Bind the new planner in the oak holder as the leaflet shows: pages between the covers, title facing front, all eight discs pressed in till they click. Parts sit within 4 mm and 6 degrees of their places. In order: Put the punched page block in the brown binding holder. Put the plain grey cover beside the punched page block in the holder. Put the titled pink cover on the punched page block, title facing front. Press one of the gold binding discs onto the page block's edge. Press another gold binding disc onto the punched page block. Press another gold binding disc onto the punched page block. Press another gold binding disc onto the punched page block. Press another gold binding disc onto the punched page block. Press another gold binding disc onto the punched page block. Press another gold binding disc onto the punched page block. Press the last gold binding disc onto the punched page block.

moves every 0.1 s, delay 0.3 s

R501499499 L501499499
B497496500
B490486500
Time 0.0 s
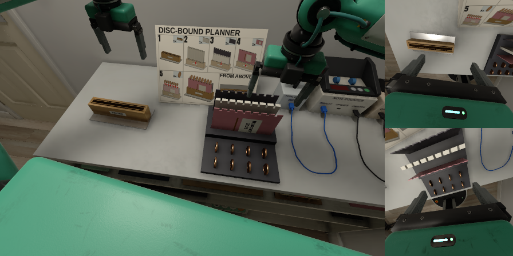C555 R551585331500600499596500472110e632541285 L449576371500600500596500472110e370535322

B480474500
B473464500
B469459500
B470460500
R498501501 B475467500
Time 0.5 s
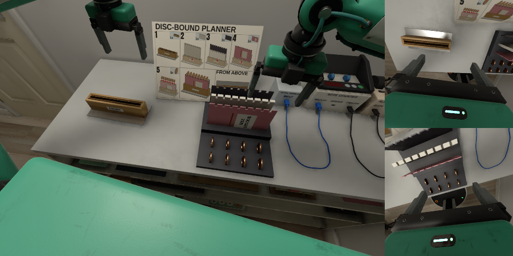C555 R551585330500600499596500472110e632541285 L449577370500600499596499472110e369535323

L497502502 B483477500
B492489500
hold
hold
hold
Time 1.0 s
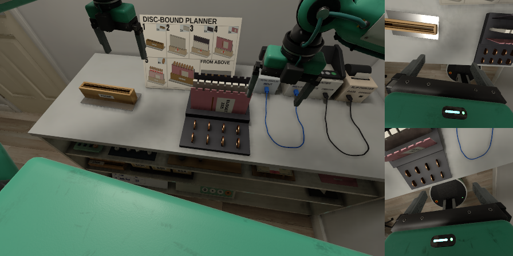C555 R551585331500600499596500472110e631541287 L448576371500600500596500472110e369535324

hold
hold
hold
hold
R513499495 L511502500500506500494
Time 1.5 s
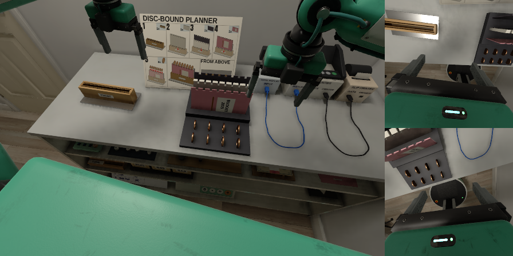C555 R551585330500600499596500472110e632541285 L449576371500600500596500472110e370535322

R527499490 L522505500500512500487
R539500487 L532506500500515500500
R544500486 L535507501501517500492
R545499485 L535509501501518500500
R545499485e524504461 L534509501500518500492e527496519
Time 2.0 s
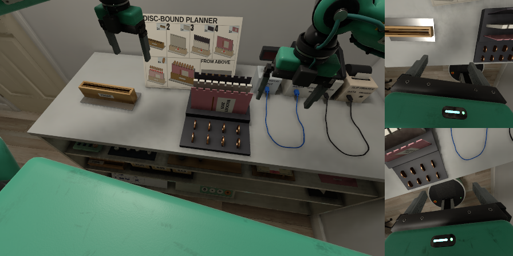C555 R558584328500600499596500472110e636542280 L455578371500600499592500461097e373535325

R544500485 L534508501500518500500
R543499485 L535508501500518500492
R536499488 L535509502500518500500
R526499491 L534509502500518500493
R514500495 L533509502501518499500
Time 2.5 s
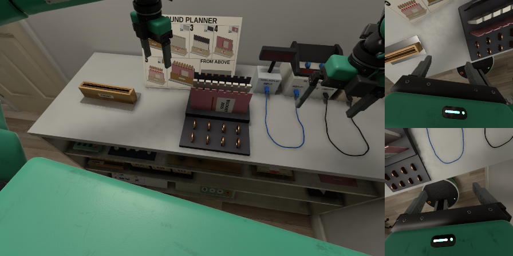C555 R583585320499600499596500472110e649545260 L474583372500600499574500432073e386533335

L533509502501518499492e531501514
L534508502500518499500
L534508501500518500492
L534509501501518500500
L534509501501518499492
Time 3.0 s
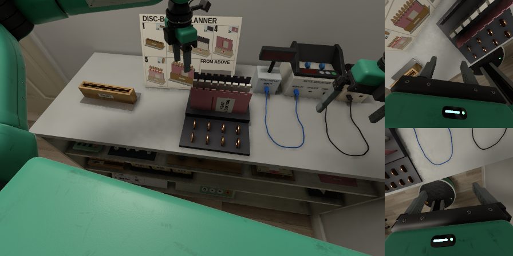C555 R592585318500600499596500472110e654547249 L493588373499600500546500411058e402534343

L533509501500518499500
L533508502500518500493e535505508
L533509502500518500500e534504506
L533509501501518499495e533506505
L528507501501515499500
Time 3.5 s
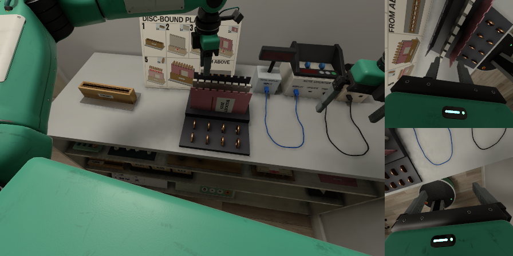C555 R592585317500600499596500472110e653547249 L512594374500600500513500401035e420537349

L521505500500511500500
L510502500500506500500
L502500500
hold
hold
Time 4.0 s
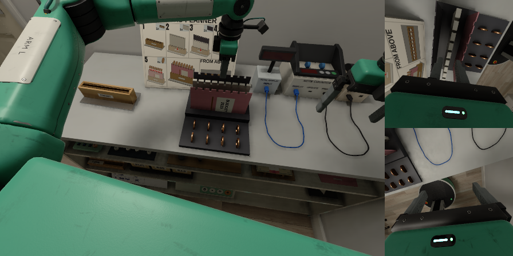C555 R592585317500600499596500472110e653547249 L527598375499600499485499401030e436540352

hold
hold
R499498499 L498498499
L498498498
R498498499
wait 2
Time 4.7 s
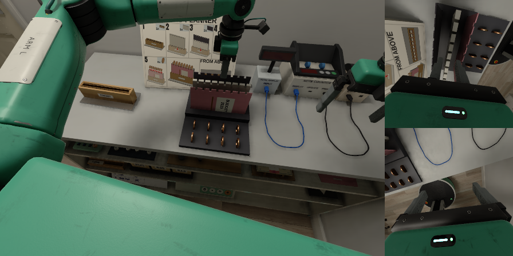C555 R592584317500600499596500472110e653547249 L527598375500600500485500401030e436540352

hold
L498510499
L497522499
L497528499
L498527499e503513502
L499522499e502509501
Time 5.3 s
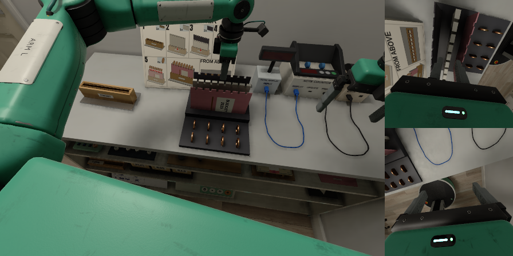C555 R592584317500600499596500472110e653547249 L526601375500600500485500401030e436541352

L499515499
L499507499
hold
hold
L499499500500501500470
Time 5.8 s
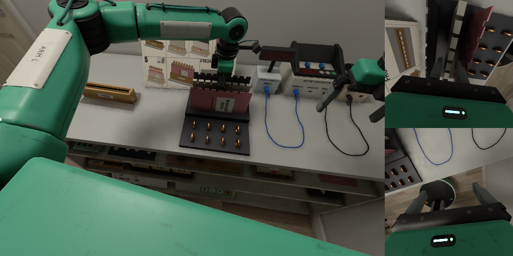C555 R592584317500600499596500472110e653547249 L526613375500600500485500401030e436547353

hold
hold
hold
hold
hold
L499489499
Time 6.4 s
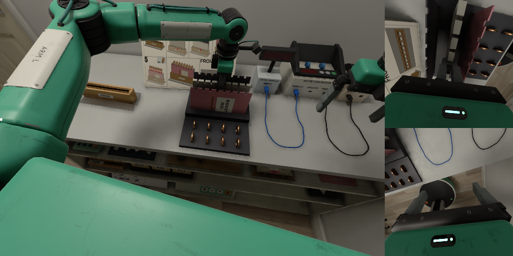C555 R592584317500600499596500472110e653547249 L526613375500600500484500401011e436547353

L499478499
L499470499
L497468499
L488475501
L477486503e482493498
L462491506e468495496
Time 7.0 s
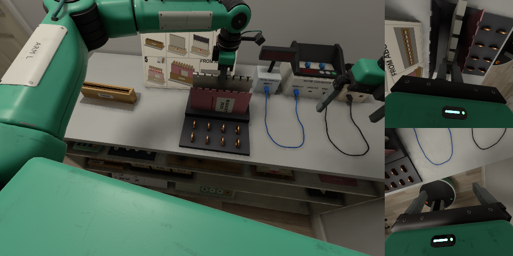C555 R592584317500600499596500472110e653547249 L526604375500600500484500401011e436544352

L451492508e459497494
L447492508500501500500e456500492
L447492508e457501490
L447492508e459500488
L446492509e460500486
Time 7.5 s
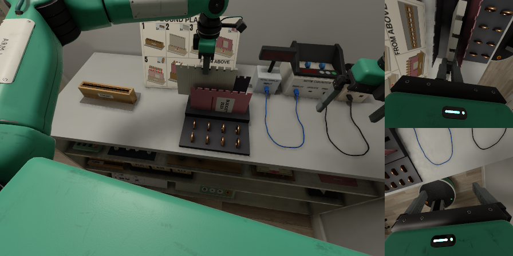C555 R592584317500600499596500472110e653547249 L506597379500600500484500401011e417540349

L446492509500501500500e461500484
L446492508
L447493508
L448494509
L447495508e471503482
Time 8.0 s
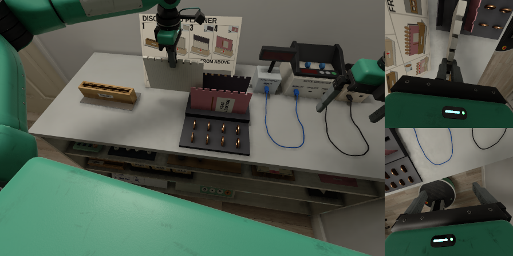C555 R592584317500600499596500472110e653547249 L479594384500600500482500402011e398540343

L447496508500501501500e471502480
L446496508e473504480
L446497508e476505481
L447497508501500500500e478504481
L448497508501501500500
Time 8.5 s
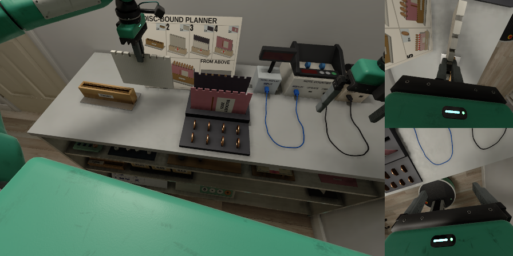C555 R592584317500600499596500472110e654547249 L451592389500600500481500402011e379542332

L448496508500501500500
L447496508
L447497508
L449497508
L456497506500501501500e493499491
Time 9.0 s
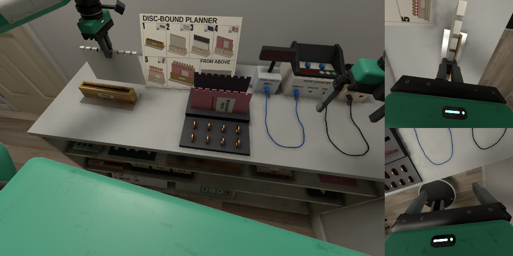C555 R592584317500600499596500472110e654547249 L419591395500600500480500402011e365546319

L467497504
L483497502
hold
L501498499
hold
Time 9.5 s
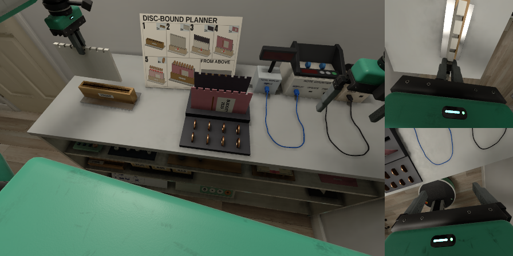C555 R592584318500600499596500472110e654547249 L399590399500600500479500402011e361546314

hold
hold
L502497499
hold
L502497498
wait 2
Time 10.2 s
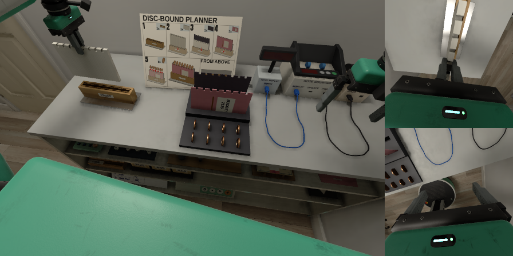C555 R592584318500600499596500472110e654547249 L398590399500600500479500402011e360547314

hold
L509502492
L517507485
L519508483
L517508485
L511509490
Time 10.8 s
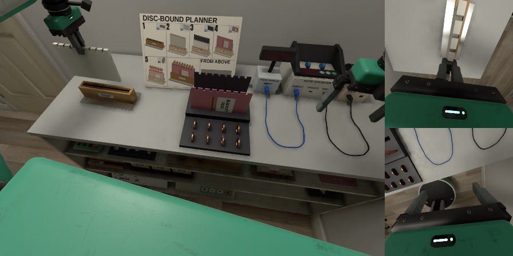C555 R592584318500600499596500472110e654547249 L400591398500600500479500402011e360547314

L504510496
L500509499
L500507499
hold
L501499498
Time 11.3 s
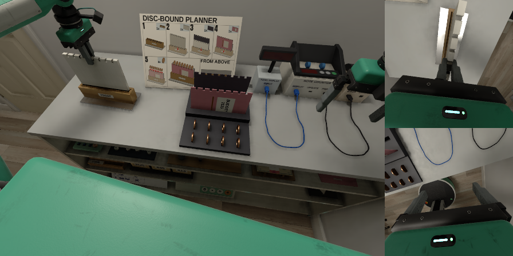C555 R592584318500600499596500472110e654547249 L407597392500600500479500402011e358549312

hold
hold
L500508499
L500518499
L500521499
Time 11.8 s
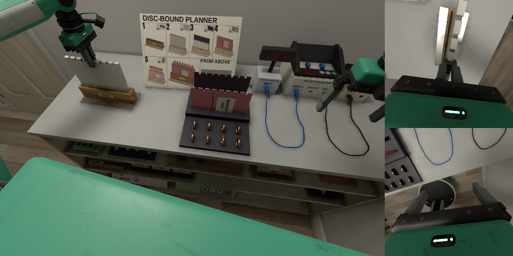C555 R592584318500600499596500472110e654547249 L407600392500600500479500402011e358550312

L500518499
L500513499
L500508499501501500515e501498501
L500503499
L501499498500500500500
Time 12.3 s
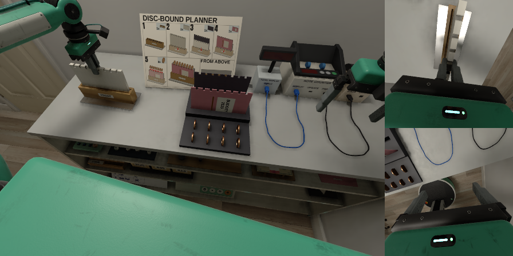C555 R592584318500600499596500472110e654547249 L407609392500600500479500402011e358552312

hold
L500499499
hold
hold
hold
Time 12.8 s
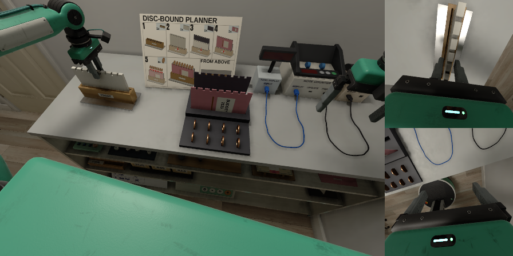C555 R592584318500600499596500472110e654547249 L407611392500600500479500402026e358552312

L500492499
L500484499
L500478499
L504478499
L522485498
L541494497500499500500
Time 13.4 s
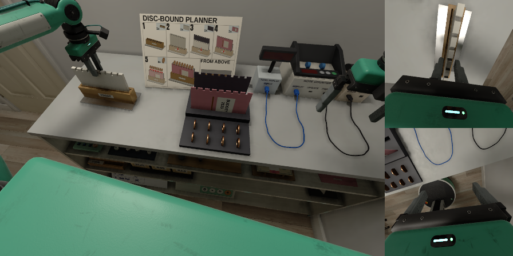C555 R592584318500600499596500472110e654547249 L407607392500600500479500402026e358551312

L551498498
L553498498e522493525
L554497497e524491525
L553497496500499500500
L553498497
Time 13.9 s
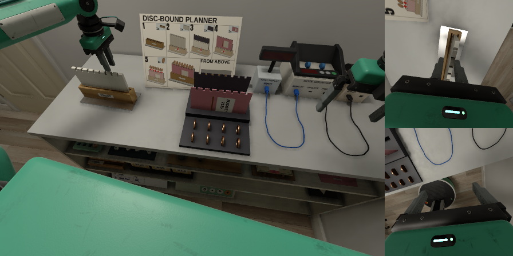C555 R592584318500600499596500472110e654547249 L427602391500600500480500402026e365548320

L553498497500499499500
L553498497e533494525
L553498497e535493524
L552498497e538496524
L553498497500499500500e540498523
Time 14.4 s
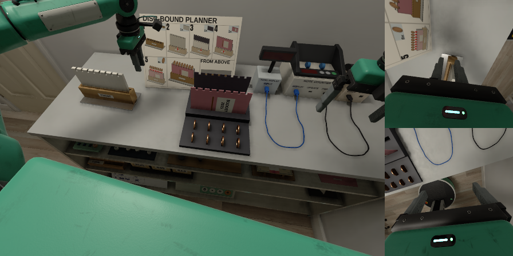C555 R592584318500600499596500472110e654547249 L453601390500600500481500402026e377546331

L552498497e541498521
L552498497500499499500e543496519
L552498497
L552498497
L552499496501499500500
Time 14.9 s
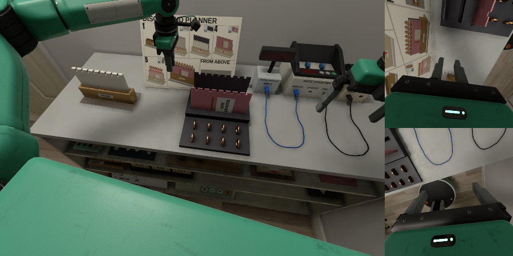C555 R592584317500600499596500472110e653547249 L482601388499600499482499402026e398543343

L553498497e549500511
L552498497e550497508
L550498497500499499500
L543498497
L532499498
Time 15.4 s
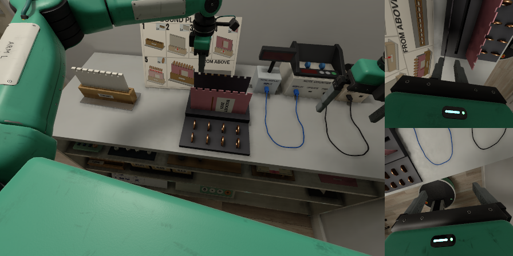C555 R592584317500600499596500472110e653547249 L511600387499600500484500401026e422542351

L516499499
L504499499
hold
hold
hold
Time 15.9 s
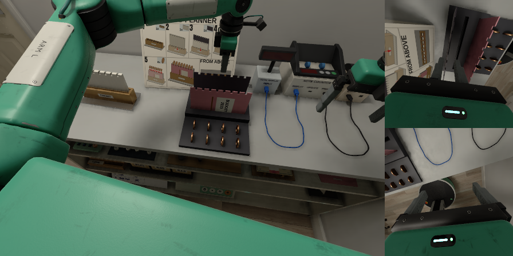C555 R592584317500600499596500472110e653547249 L528600386500600500484500401026e441543352

hold
L497499499
L497499500
hold
hold
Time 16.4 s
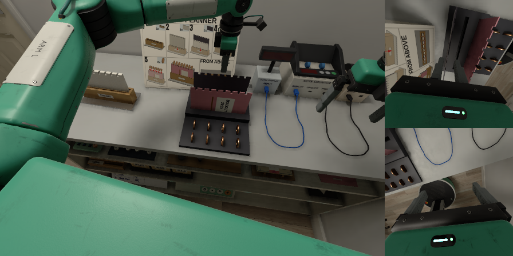C555 R592584317500600499596500472110e653547249 L528600386500600500484500401026e441543352

hold
L498511499
L498522499
L499523499e503509501
L499517499e504506501
L499507499
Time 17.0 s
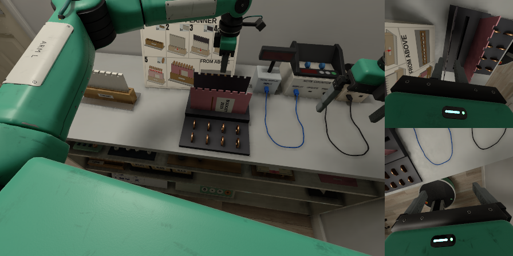C555 R592584317500600499596500472110e653547249 L528602386500600500484500401026e440544352

hold
L499499499
L499499499500500500474
hold
hold
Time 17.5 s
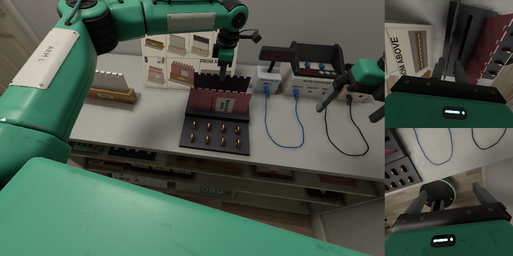C555 R592585317500600499596500472110e653547249 L528610386500600500484500401026e441547353

hold
hold
hold
L499489499
L499478499
L499470499
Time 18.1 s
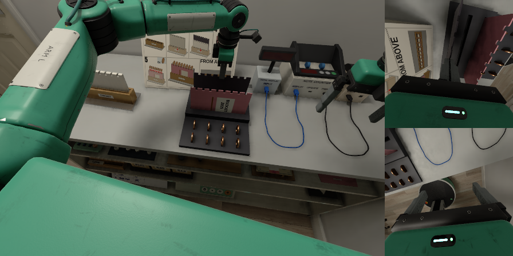C555 R592585317500600499596500472110e653547249 L528610386500600500484500401002e441547352

L495469499
L477476501
L459483503e465491497
L448487504e456493495
L446486504500501500500e455495493
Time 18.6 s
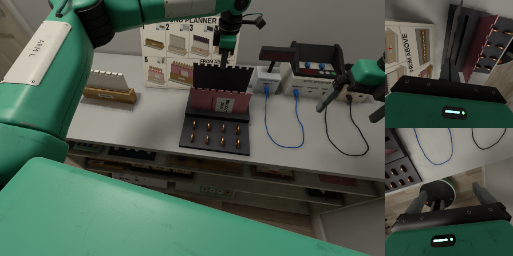C555 R592585317500600499596500472110e653547249 L526598386500600500484500401002e440542352

L446487504e458497492
L447487504e459499490
L447487504e460500488
L446487504500501501500e462497486
L447487504
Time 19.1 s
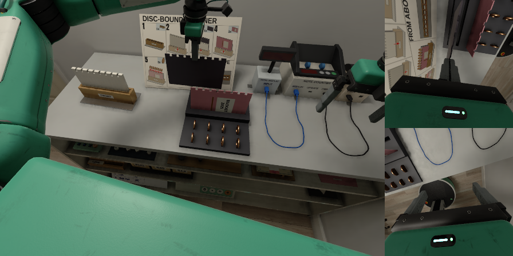C555 R592584317500600499596500472110e653547249 L499591389500600500484500401002e417538349

L447486503500501500500
L447487503
L447487504e469500482
L447487504e472499482
L447487503500501501500e474500482
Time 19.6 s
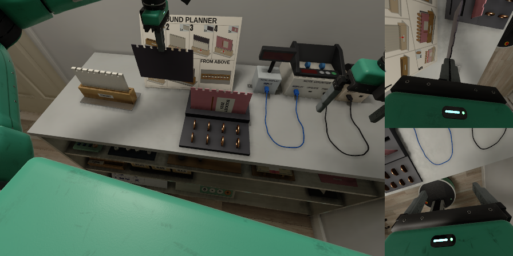C555 R592584317500600499596500472110e654547249 L470584392500600500482500402002e394538341

L447487503e475503482
L447487504e478503483
L447487504500501500500e480501483
L447486503
L448486503
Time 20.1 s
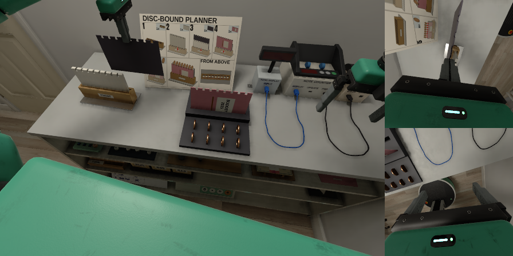C555 R592584317500600499596500472110e654547249 L441577395500600500481500402002e377538330

L448487503
L449489503500501501500
L453492503e491500490
L465500502
L478512500
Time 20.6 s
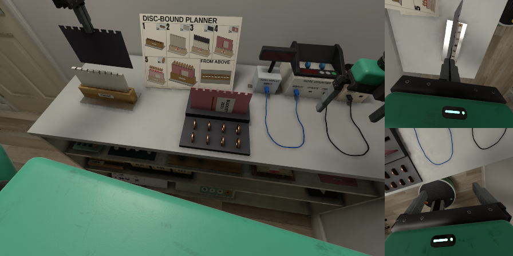C555 R592584318500600499596500472110e654547249 L412570397500600500480500402002e367540320

L490527500
L497539499
L500539499
L501531499
L501517498
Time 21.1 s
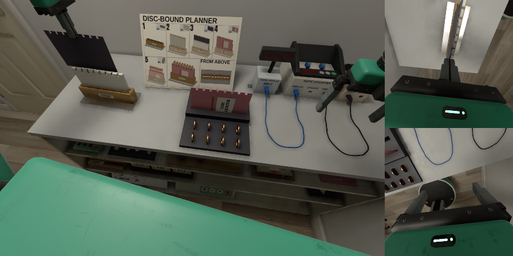C555 R592584318500600499596500472110e654547249 L398578399500600500479500402002e362543315

L501505498
hold
hold
hold
L501498499
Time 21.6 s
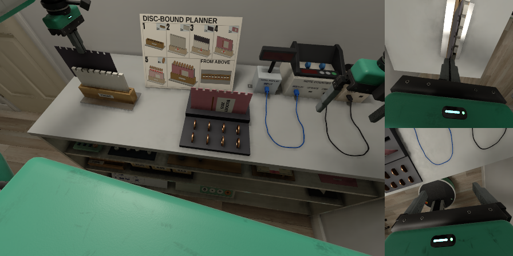C555 R592584318500600499596500472110e654547249 L398590399500600500479500402002e360547314

L502498499
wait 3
L510501494e501498501
L519503489e501497501
L520505489
L516506491
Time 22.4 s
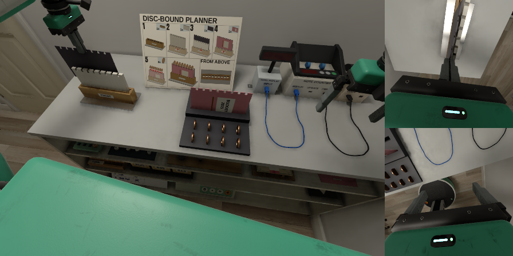C555 R592584318500600499596500472110e654547249 L399590399500600500479500402002e360547314

L509508495
L503508498
L500508499
L499507499
L500503498
